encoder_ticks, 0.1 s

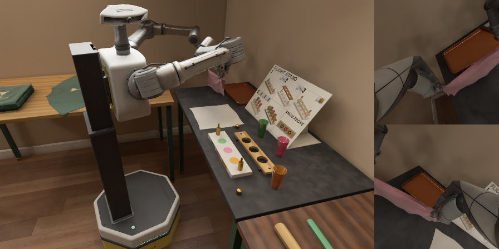R joints 102 28 -90 101 65 -82 107, 663 78 152, -1 -1 -100, 99 -16 -1, 0, tips 17 40 134, 19 55 134, 7 49 67, -12 47 60. L joints 85 73 -79 91 -98 55 -147, 693 277 152, -1 0 -100, -99 15 1, 0, tips 17 -42 135, 19 -53 135, 7 -48 68, -11 -47 60. Torso joints 632. Base. Camera -162 -1050 670, 39 75 -54, 89 -46 0
3205,2372,1027,3194,2790,1117,3261,0,17,40,134,19,55,134,7,49,67,-12,47,60,3016,2875,1146,3080,936,2668,377,0,17,-42,135,19,-53,135,7,-48,68,-11,-47,60,632,0,0,2048

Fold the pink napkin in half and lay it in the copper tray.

3213,2358,1044,3091,2803,1166,3138,0,23,84,109,27,16,108,7,49,67,-12,47,60,3044,2847,1153,3004,943,2702,373,0,24,-88,108,28,-10,105,7,-48,68,-11,-46,60,632,0,0,2048
